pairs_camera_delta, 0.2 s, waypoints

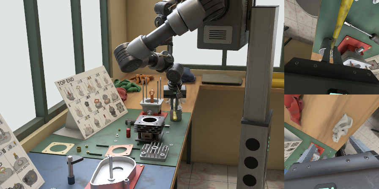R 124 -230 2016, 2 96 28, 83 -17 53, 110. L 163 63 1688, 3 80 60, -100 0 6, 11. Base. Camera 1435, -1 -96 -28

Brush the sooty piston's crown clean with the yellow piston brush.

R: position x=+2 y=+0 z=+2 rotation rx=+0.0 ry=+0.0 rz=+0.1 | L: position x=+30 y=-2 z=+9 rotation rx=-0.5 ry=-0.1 rz=+0.2 grip=-11 | base forward=+0 left=+0 turn_left=+0.0
